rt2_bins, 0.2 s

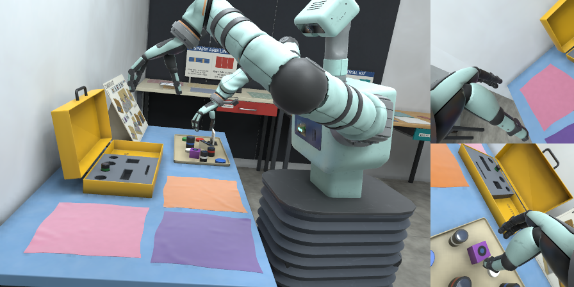R 330 -471 133, 0 0 -100, 96 28 0, 49, tips 13 8 105, 18 70 106, 3 70 106. L 548 153 372, 0 0 -100, -100 0 0, 81, tips 13 10 103, 18 -89 104, 3 -90 105. Base. Camera 566 955 488, -19 -94 -28, -98 17 11

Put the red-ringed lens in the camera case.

0 106 111 125 128 127 130 100 128 128 128 128 128 128 128 128 128 128 128 128 128 128 128 0 128 128 128 128 128 128 128 128 128 128 128 128
